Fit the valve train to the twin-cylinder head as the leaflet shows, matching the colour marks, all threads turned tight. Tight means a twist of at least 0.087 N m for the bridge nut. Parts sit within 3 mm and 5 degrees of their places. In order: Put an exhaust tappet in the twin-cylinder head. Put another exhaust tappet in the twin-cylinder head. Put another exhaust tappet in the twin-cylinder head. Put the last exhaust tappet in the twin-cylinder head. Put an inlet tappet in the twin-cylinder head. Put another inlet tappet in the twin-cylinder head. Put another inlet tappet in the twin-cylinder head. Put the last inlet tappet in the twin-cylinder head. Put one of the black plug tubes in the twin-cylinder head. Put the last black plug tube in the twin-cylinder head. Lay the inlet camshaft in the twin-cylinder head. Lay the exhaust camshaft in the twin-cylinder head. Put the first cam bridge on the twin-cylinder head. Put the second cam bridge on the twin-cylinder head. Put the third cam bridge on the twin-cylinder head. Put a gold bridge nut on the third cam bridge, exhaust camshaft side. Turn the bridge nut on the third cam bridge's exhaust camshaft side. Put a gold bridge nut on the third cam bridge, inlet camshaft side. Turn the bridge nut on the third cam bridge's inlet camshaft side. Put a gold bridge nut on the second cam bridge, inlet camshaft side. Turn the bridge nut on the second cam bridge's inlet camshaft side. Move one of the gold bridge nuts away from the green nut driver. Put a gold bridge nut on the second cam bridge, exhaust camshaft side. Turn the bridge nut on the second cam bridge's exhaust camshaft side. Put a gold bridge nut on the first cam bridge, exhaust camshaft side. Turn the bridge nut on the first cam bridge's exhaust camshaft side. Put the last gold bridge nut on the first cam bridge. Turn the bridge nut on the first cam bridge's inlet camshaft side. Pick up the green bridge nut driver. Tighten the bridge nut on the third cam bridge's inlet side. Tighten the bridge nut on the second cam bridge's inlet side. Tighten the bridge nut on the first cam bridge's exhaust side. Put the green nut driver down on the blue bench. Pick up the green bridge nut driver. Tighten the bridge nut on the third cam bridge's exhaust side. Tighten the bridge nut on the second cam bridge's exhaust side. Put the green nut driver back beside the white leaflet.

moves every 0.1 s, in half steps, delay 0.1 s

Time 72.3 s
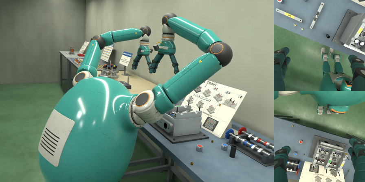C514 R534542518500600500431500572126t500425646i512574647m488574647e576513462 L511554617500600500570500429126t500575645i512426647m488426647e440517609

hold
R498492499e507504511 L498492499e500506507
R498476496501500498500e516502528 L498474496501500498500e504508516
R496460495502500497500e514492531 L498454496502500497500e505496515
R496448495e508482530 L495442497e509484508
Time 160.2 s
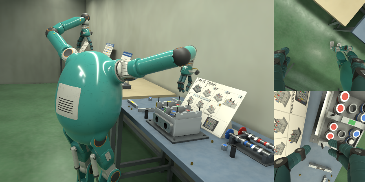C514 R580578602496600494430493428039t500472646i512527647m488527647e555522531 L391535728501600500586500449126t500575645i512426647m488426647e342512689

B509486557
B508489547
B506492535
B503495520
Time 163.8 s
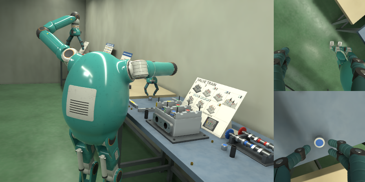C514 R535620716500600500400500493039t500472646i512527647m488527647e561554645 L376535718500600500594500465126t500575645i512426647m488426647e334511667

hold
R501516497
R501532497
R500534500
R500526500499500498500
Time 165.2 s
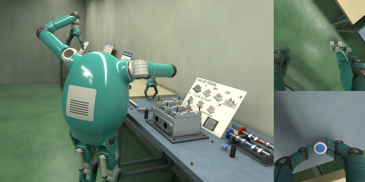C514 R535627715500600500400500493025t500478646i512521647m488521647e560558646 L376535718500600500594500465126t500575645i512426647m488426647e334511667

Rt500506498i500496498m500496498
Rt500505498i500497498
Rt500505498i500496499m500496499
hold
Rt500505499
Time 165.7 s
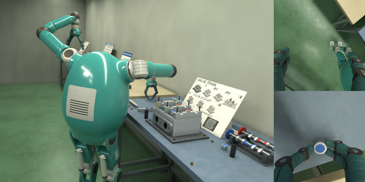C514 R535627715500600500400500493023t500480645i512520646m488520647e560558646 L376535718500600500594500465126t500575645i512426647m488426647e334511667

R500496500
R500478500m500495499
R500452500
R499424498t500506498
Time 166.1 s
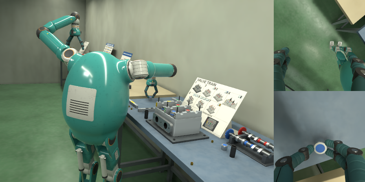C514 R535623715500600500400500493023t500480645i512520646m488520647e561557646 L376535718500600500594500465126t500575645i512426647m488426647e334511667

R497404499e505446497
R498396501e502442499
R499398498500500500500e497448499
R499406498e494454499
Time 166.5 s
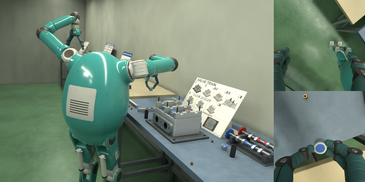C514 R534603715500600500400500493023t500480645i512520646m488520647e562547645 L376535718500600500594500466126t500575645i512426647m488426647e334512667

R500418500
R500448500
R498468501
R498484501
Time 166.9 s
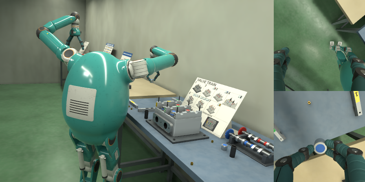C514 R535588715501600500400501493023t500480645i512520646m488520647e560538645 L376535718500600500594500465126t500575645i512426647m488426647e334511667

hold
hold
hold
B496498500
B490494500
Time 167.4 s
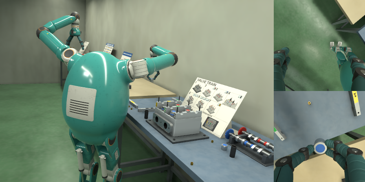C514 R535586715501600500400501493023t500480645i512520646m488520647e560537645 L376535718500600500594500465126t500575645i512426647m488426647e334511667

B484488500
B477484500
B470480500
B465476499
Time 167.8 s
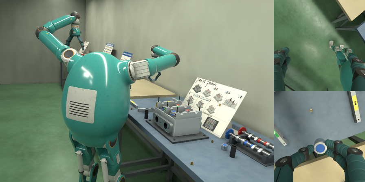C514 R537586706501600500400501493023t500480645i512520646m488520647e562537638 L379535709500600500594500465126t500575645i512426647m488426647e336511659

B460472499
B456470500
B452467500
B449465500
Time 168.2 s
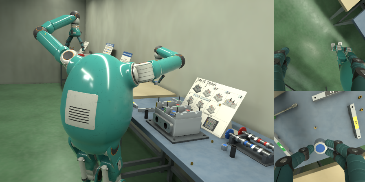C514 R542586684501600500400501493023t500480645i512520646m488520647e567538617 L384535687500600500594500465126t500575645i512426647m488426647e341511639

B447464500
B447463500
B447463499
B448464499
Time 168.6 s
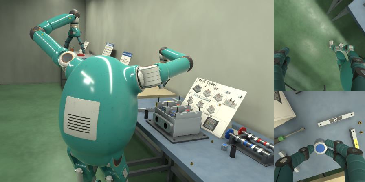C514 R550586653501600500400501493023t500480645i512520646m488520647e575537583 L392535656500600500594500465126t500575645i512426647m488426647e350511605

B448465500
B452468500
B455470500
B459472500
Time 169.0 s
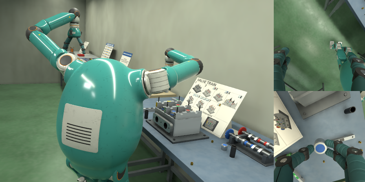C514 R556586630501600500400501493023t500480645i512520646m488520647e580538563 L397535633500600500594500465126t500575645i512426647m488426647e354511585

B464475500
B469479499
B476483499
B482487500
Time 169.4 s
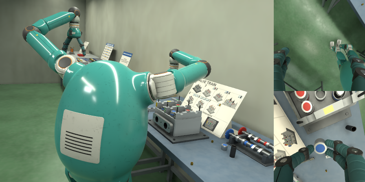C514 R560586611501600500400501493023t500480645i512520646m488520647e585538543 L402535615500600500594500465126t500575645i512426647m488426647e359511566

B489492500
hold
hold
hold
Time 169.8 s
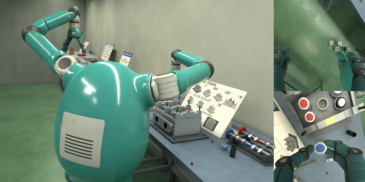C514 R562586607501600500400501493023t500480645i512520646m488520647e587538537 L403535610500600500594500465126t500575645i512426647m488426647e361511560

hold
hold
R496488491500494500500
R490478482500488500500
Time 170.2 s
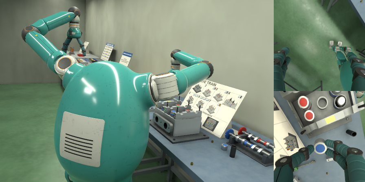C514 R561586607501600500400501493023t500480645i512520646m488520647e586537537 L403535611500600500594500465126t500575645i512426647m488426647e361511560

R485474467500484500500
R478476450500480500500
R469484437500478500500
R466492429500478500500
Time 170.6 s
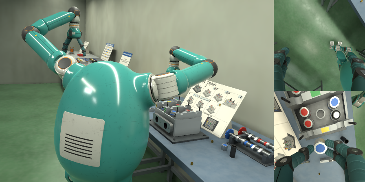C514 R557581598501600501402501479023t500480645i512520646m488520647e590535533 L403535611500600500594500465126t500575645i512426647m488426647e361511560

R465506427498478501500
R466522433498478501500e525504469
R475538449498482501500
R485546467498486501500
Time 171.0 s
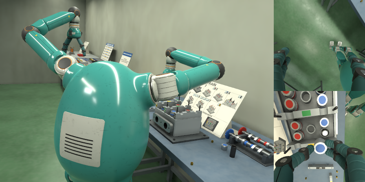C514 R550583583501600501407501463023t500480645i512520646m488520647e596536526 L403535611500600500594500465126t500575645i512426647m488426647e361511560

R493542486
R499534496
R500518500
hold
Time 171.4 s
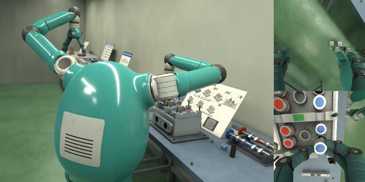C514 R548592580500600500409500459023t500480645i512520646m488520647e598540524 L403535611500600500594500465126t500575645i512426647m488426647e361511560

hold
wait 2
R501500502
hold
hold
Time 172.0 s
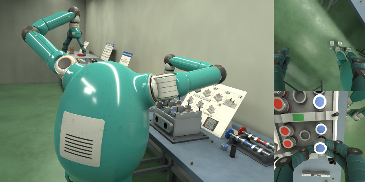C514 R548592580500600500409500459023t500480645i512520646m488520647e598540524 L403535611500600500594500465126t500575645i512426647m488426647e361511560

R498498501
hold
hold
R500502500
R497506499
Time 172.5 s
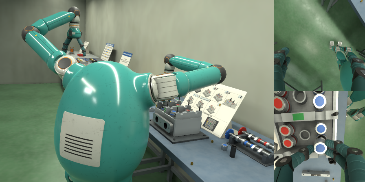C514 R548592580500600500409500459023t500480645i512520646m488520647e598540524 L403535611500600500594500465126t500575645i512426647m488426647e361511560

R496510498
R495510496498500501500
R496510498
R498510501
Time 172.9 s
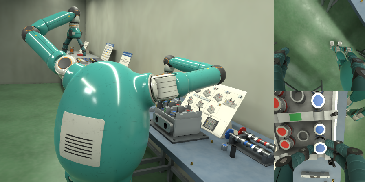C514 R547594580500600500409499459023t500480645i512520646m488520647e598541524 L403535611500600500594500465126t500575645i512426647m488426647e361511560

R500512500
R500512500
R502512499
R502508499
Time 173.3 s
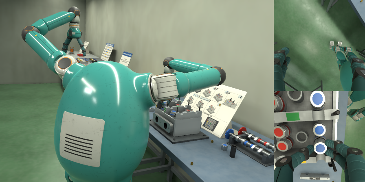C514 R547596580499600500409499459023t500480645i512520646m488520647e598542524 L403535611500600500594500465126t500575645i512426647m488426647e361511560

hold
R501500502
R499500503
R497502502
hold
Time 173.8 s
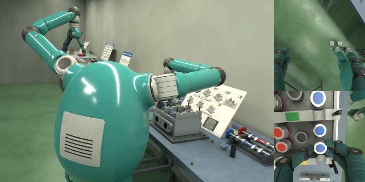C514 R547597580499600500409499459023t500480645i512520646m488520647e598543524 L403535611500600500594500465126t500575645i512426647m488426647e361511560

R499502498
hold
R501500497
R502500499
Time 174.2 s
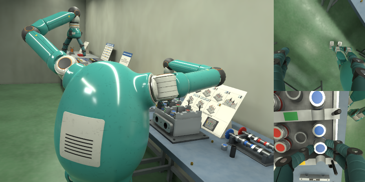C514 R547598580500600500409499459023t500480645i512520646m488520647e598543524 L403535611500600500594500465126t500575645i512426647m488426647e361511560

hold
R501502502
R501504502
R500508500
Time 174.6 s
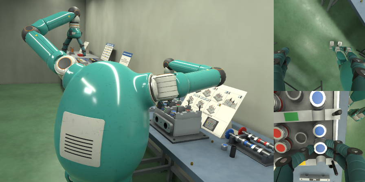C514 R547598580499600500409499459023t500480645i512520647m488520647e598543524 L403535611500600500594500465126t500575645i512426647m488426647e361511560

R500510500
R500510500
R500508500
R500506500
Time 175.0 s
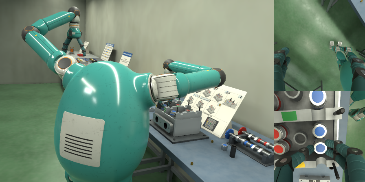C514 R547600580499600500409499459023t500480645i512520647m488520647e598544524 L403535611500600500594500465126t500575645i512426647m488426647e361511560

R500504500
hold
hold
R500500500500498500500t500504499i500497500m500497499
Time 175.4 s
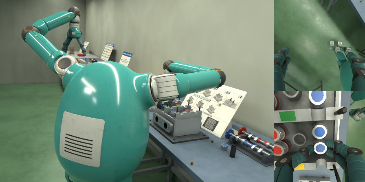C514 R547601580499600500409499459023t500480645i512520647m488520647e598545524 L403535611500600500594500465126t500575645i512426647m488426647e361511560

R500500500500496500500t500501500i500499500m500499500
R500498500500496500500t500499500i500501500m500501500
R500494500500496500500t500498500i500502500m500502500
R500476500500496500500t500497500i500504500m500504500
